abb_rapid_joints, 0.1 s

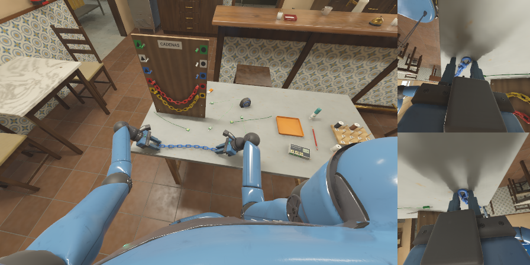R joints 21 0 101 40 -93 104, 481 -218 18, 32 56 -76, -87 50 0, 22. L joints 5 33 54 38 -98 75, 590 123 18, -13 -63 -77, 98 -20 0, 36. Torso joints 667. Base. Camera 100 -16 782, 56 -13 -82, -22 -98 0
T_ROB_R: MoveAbsJ [21.1,-0.3,100.7,39.7,-92.6,103.5], vmax, fine, tool0;
T_ROB_R: g_MoveTo 21.7;
T_ROB_L: MoveAbsJ [5.0,32.7,53.7,38.4,-97.9,74.7], vmax, fine, tool0;
T_ROB_L: g_MoveTo 36.5;
Set_torso [666.8];
Set_base [0.0,0.0,0.0];

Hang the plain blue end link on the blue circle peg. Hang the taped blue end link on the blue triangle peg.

T_ROB_R: MoveAbsJ [20.9,-0.4,100.6,39.6,-92.1,103.5], vmax, fine, tool0;
T_ROB_R: g_MoveTo 0.0;
T_ROB_L: MoveAbsJ [5.0,32.7,53.5,38.4,-97.7,74.6], vmax, fine, tool0;
T_ROB_L: g_MoveTo 3.5;
